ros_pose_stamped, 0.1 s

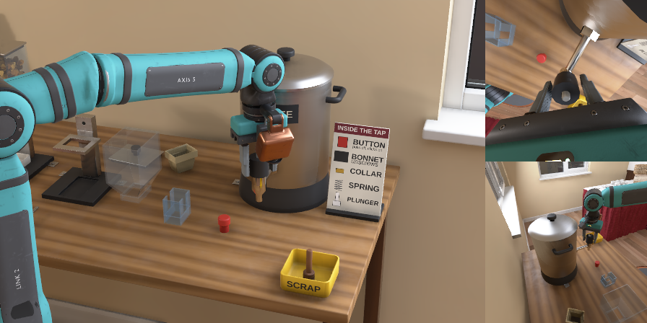R 435 -416 962, 0 0 -100, 45 -89 0, 52. Base. Camera -1035 -530 1731, 89 9 -46, 9 -100 -2
pose: {position: {x: 0.4349, y: -0.4161, z: 0.9619}, orientation: {x: -0.973, y: -0.231, z: 0.001, w: 0.001}}
gripper: {position: 0.0523}
base: {forward: 0.0000, left: 0.0000, turn_left: 0.000}

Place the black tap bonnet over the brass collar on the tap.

pose: {position: {x: 0.4341, y: -0.4162, z: 0.9618}, orientation: {x: -0.891, y: -0.454, z: 0.001, w: -0.001}}
gripper: {position: 0.0573}
base: {forward: 0.0000, left: 0.0001, turn_left: 0.000}
